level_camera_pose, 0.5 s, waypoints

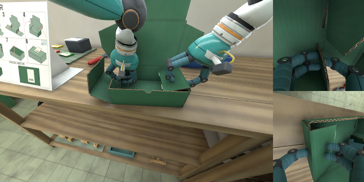R 131 177 256, -37 91 21, -93 -38 2, 36, tips 0 -30 129, 12 25 130, -12 20 130. L -61 223 327, -20 94 28, -97 -22 4, 0, tips 0 12 129, 12 -7 131, -12 -2 127. Base. Head 4 40. Camera 239, 0 65 76, 100 0 0
R533544314463591521407462502036t500500500i500500500m500500500 L485556332480594528403478504000t500500500i500500500m500500500 B500500500 E500500

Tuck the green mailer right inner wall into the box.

R535548314490597520401489503028t500506499i500497500m500497499 L485558331480594526403478505001t500482490i500513492m500509496 E500499
